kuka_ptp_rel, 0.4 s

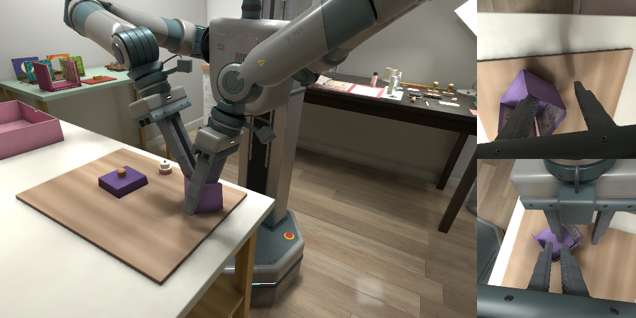R joints 104 0 -101 88 -65 56 -27, 519 232 94, -12 43 -90, 95 31 2, 14. L joints -43 134 26 128 83 -37 2, 547 285 41, 31 -14 -94, 91 33 25, 60. Torso joints 565. Camera 861 654 404, -68 -57 -47, -66 75 4

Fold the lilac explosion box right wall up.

R: PTP_REL {A1 -0.02, A2 -0.01, A3 0.01, A4 -0.06, A5 0.02, A6 0.03, A7 -0.05}
R: GRIP(14.6)
L: PTP_REL {A1 0.03, A2 0.02, A3 -0.08, A4 -0.08, A5 0.10, A6 0.08, A7 -0.14}
